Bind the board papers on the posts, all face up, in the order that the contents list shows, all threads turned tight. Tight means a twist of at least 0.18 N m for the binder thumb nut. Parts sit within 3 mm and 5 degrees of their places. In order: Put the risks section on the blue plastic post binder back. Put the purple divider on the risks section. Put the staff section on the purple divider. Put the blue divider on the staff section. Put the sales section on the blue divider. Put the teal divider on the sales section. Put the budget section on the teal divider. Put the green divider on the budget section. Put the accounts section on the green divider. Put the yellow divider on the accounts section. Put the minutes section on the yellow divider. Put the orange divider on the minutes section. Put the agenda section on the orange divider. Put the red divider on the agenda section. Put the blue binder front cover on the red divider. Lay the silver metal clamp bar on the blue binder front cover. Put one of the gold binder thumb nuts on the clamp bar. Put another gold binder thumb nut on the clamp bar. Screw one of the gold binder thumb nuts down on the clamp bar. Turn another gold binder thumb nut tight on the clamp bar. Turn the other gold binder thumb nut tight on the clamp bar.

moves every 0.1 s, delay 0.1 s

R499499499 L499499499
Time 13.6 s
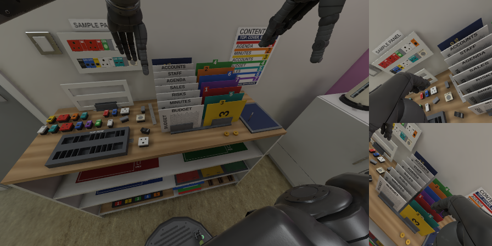C545 R559518325500600500460500592096t515488623i521606624m504606625r487607622l472604602e622517272 L473535345500600500540500408096t515512623i521394624m504394625r487393622l472396602e425511273

R499496499 L499496499e502503504
R500489498e501490497 L500488498e503506508
R500480498e501480494 L500479498501500500500e505504510
R499473498501500500500e500474493 L499473498e508500510
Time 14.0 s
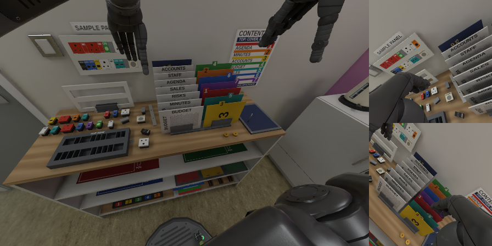C545 R559518326500600500460500592096t515488623i521606624m504606625r487607622l472604602e622517272 L473534346500600500540500408096t515512623i521394624m504394625r487393622l472396602e425515275

R499472498e500473494 L499473498e510497508
R498476499e500475496 L499477499e509495507
R498478500e501476497 L499479500e509493506
R499479501e501476498 L498480501e509494506
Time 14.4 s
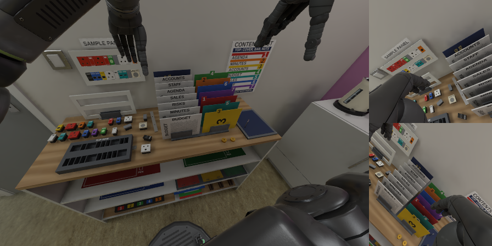C543 R557517329500600501460499591096t515488623i521606624m504606625r487607622l472604602e620516273 L471533349500600501540501408096t515512623i521394624m504394625r487393622l472396602e427523282

R499482501e502479499 L498484501499500500500e509498507
R498490501499500500500e502486500 L499492501e509505508
Re502495501 Le507508505
hold
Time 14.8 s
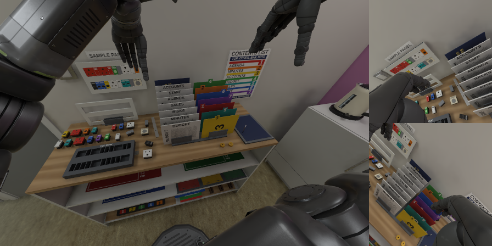C542 R556520332500600500460500591096t515488623i521606624m504606625r487607622l472604602e620515275 L470536352500600500540500408096t515512623i521394624m504394625r487393622l472396602e429531286

hold
hold
hold
B500499500
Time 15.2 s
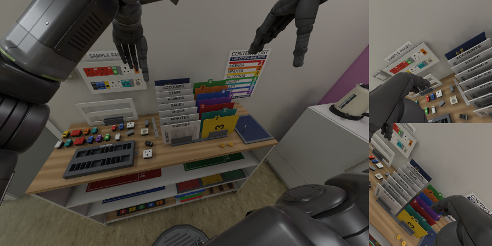C542 R556520332500600500460500591096t515488623i521606624m504606625r487607622l472604602e620515275 L470536352500600500540500408096t515512623i521394624m504394625r487393622l472396602e429532287

B500494501
B501486501
B502476502
B503468503
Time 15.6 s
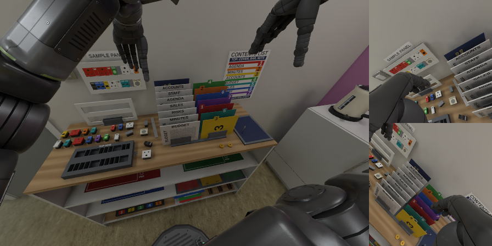C542 R556519332500600500460500591096t515488623i521606624m504606625r487607622l472604602e620515275 L471536352500600500540500408096t515512623i521394624m504394625r487393622l472396602e430532287

B504461504
B504455505
L499499500 B504450505
B504447505
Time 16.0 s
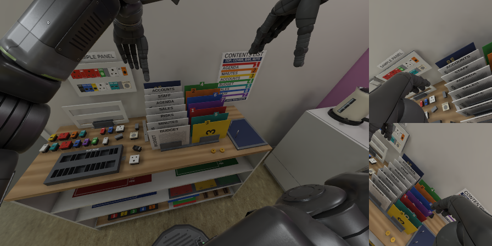C542 R556520332500600500460500591096t515488623i521606624m504606625r487607622l472604602e618516273 L471536352500600500540500408096t515512623i521394624m504394625r487393622l472396602e428532286

B505447505
B505445506
B504447505
B504450505
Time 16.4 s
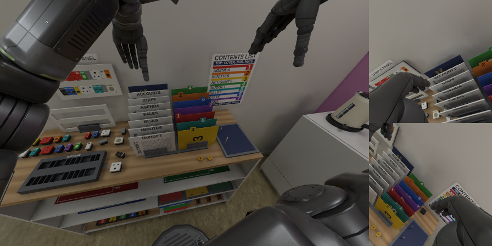C542 R556520332500600500460500591096t515488623i521606624m504606625r487607622l472604602e617515273 L470536352500600500540500408096t515512623i521394624m504394625r487393622l472396602e427532286

B504454505
B503461504
B502467503
B502474502
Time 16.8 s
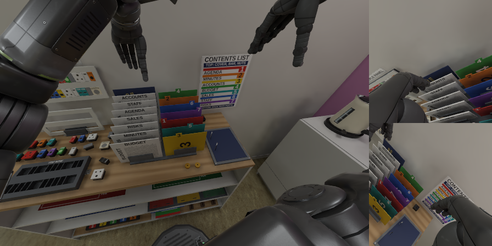C542 R555520332500600499460500591096t515488623i521606624m504606625r487607622l472604602e617515273 L469536351500600500540500408096t515512623i521394624m504394625r487393622l472396602e426532285

B502484502
B501493501
hold
hold
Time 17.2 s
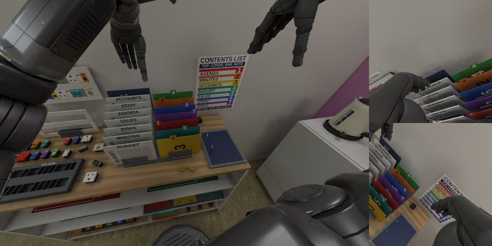C542 R555520331500600499459500591096t515488623i521606624m504606625r487607622l472604602e618514274 L469536351500600500540500408096t515512623i521394624m504394625r487393622l472396602e427532286

hold
hold
hold
hold
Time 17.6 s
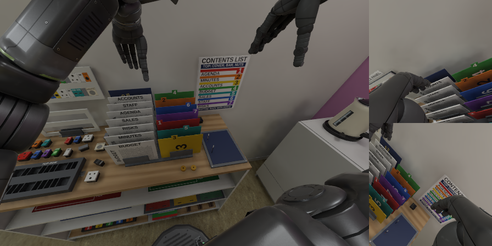C542 R556520332500600500460500591096t515488623i521606624m504606625r487607622l472604602e620515275 L470536352500600500540500408096t515512623i521394624m504394625r487393622l472396602e430532287

hold
hold
hold
hold
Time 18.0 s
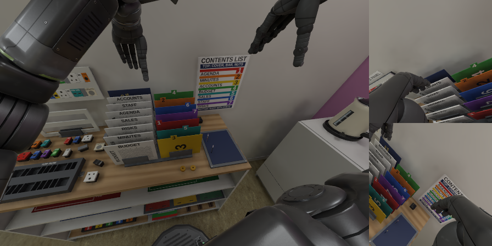C542 R556520332500600500460500591096t515488623i521606624m504606625r487607622l472604602e620515275 L470536352500600500540500408096t515512623i521394624m504394625r487393622l472396602e429532287

R495504500498501505500t500501501i500499501m500498500r500498500l500499501 L496503496e494498498
R489510501495503512500t500507501i500493501m500493500r500493500l500495503 L492508492500501500500e482500494
R479517501490506521500t500511501i500488501m500488500r500488500l500492504 L484515485500502500500e469502490
R470521500486508529500t500515501i500486501m500488500r500488500l501492504 L477523478500504500500e457507485
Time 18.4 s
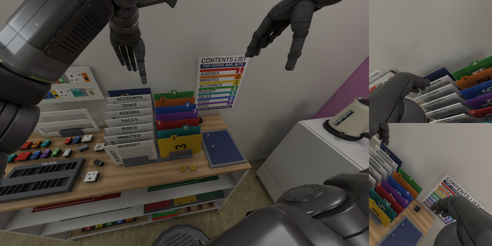C542 R553522332489599495462500593093t515493624i521600625m504601625r488601622l472601604e621518276 L468538350500600500539500408096t515512623i521394624m504394625r487393622l472396602e426532286

R462522497480509535500t500513500i500488500m500488500r500488500l501492504 L471529472500504500500e450505478
R458520495476510538500t500512500i500489500m500488500r500488500l500492503 L469533469500504500500e448501471
R458514493472510539500t500513500i500490500m500488500r500488500l500491502 L468534468499505499500e449498465
R459507491469509539500t500513500i500489500m500488500r500488500l500488501 L469534467499505499500e453503464
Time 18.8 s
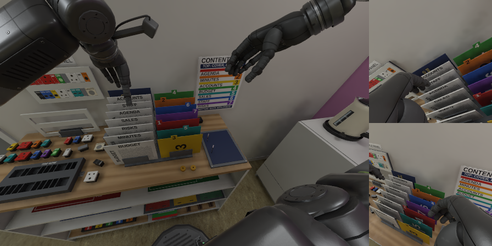C542 R536530330442577474472511595060t515509624i521584626m504585625r488585622l472590609e625534283 L457551339499600501534501406096t515512623i521394624m504394625r487393622l472396602e407534277

R461501490466508537500t500510500i500488500m500488500r500488500l500488500 L469534467499505499500e459514467
R462496490465507535500t500509500i500487500m500488500r500488500l500489500 L468535467500505500500e463523468
R465492491463505533500t500509500i500487500m500488500r500488500l500489500 L467535467500505500500e464525464
R467488492461504532500t500509500i500493500m500489500r500493500l500488500 L467534467500505500500
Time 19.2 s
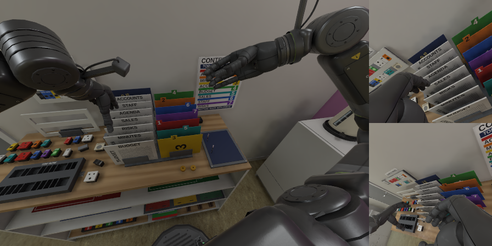C542 R519529326412522458469539587032t515523625i521568626m504570625r488570622l472575609e624555293 L444565326500600500528500404096t515512623i521394624m504394625r487393622l472396602e388539263

R470485494459502530500t500509500i500494500m500494500r500494500l500493500 L468534467499505500500
R473483495458500528500t500504500m500497500l500495500 L468535467499505500500
R475483498457498526500t500499500 L469534468500504500500e476528452
R477484500457498523500t500501500 L469533469500504500500e480526449
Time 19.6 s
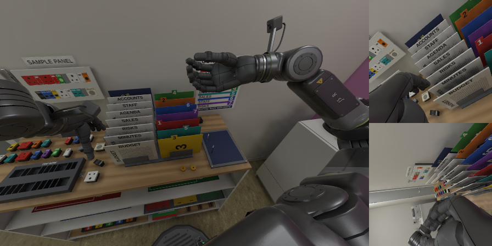C542 R508521324415462465448564557015t515531625i521561626m504562626r488562622l472565610e622564296 L432580313500600500521500402096t515512623i521394624m504394625r487393622l472396602e376549246

R477486504456497521500t500502500 L469533469500505500500
R476488505456495520500 L469534468499505500500
R477491506461494516500 L473530472499504500500
R480495506466495511500 L476526476500503500500
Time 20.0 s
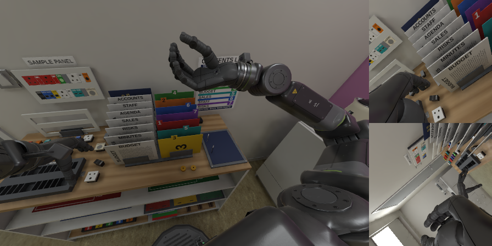C542 R500514327433426495426566513013t515532625i521560626m504561626r488562622l472564609e618565303 L420593301500600500515500401096t515512623i521394624m504394625r487393622l472396602e369558225

R483496507470495509500 L479523480500503500500
R485498506473496508500 L482520482500503500500
R485500506476496506500 L485516484
R486501506478497504500 L487514486500502500500
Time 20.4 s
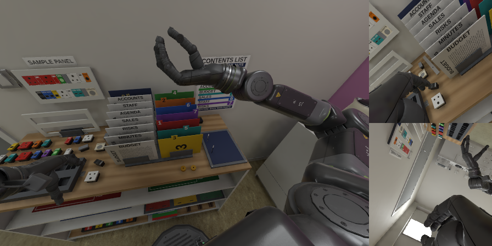C542 R493513331443421523418555483013t515533625i521560626m504561626r488562622l472564609e614561309 L412602293500600500510500401096t515512623i521394624m504394625r487393622l472396602e368561207

R486501507479497504500 L487514487
R485501507478497504500 L487513488500502499500
R477505511469496506500 L488513488
R468509515458496507500 L489512489500502500500
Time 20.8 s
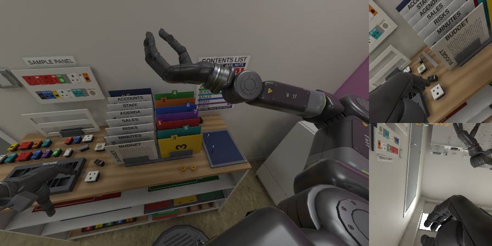C542 R487513335446428544416540464013t515533625i521560626m504561626r488562622l472564609e610553313 L407608288500600500508500400096t515512623i521394624m504394625r487393622l472396602e369560196

R462514519452497507500e462476527 L493508493
R460518520450499506500e459476526
R461522521450502506500e456482525
R462525522450505506500e451486523 L500499501
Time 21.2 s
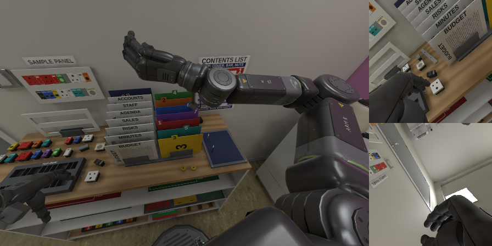C542 R473520344450465579415501447013t515533625i521560626m504561626r488562622l472564609e597544324 L404611285500600500506500400096t515512623i521394624m504394625r487393622l472396602e370559191

R464526522451509508500e449492522
R466528522452512509500e447496519
R469530520453516510500e446499516
R472530518454519511500
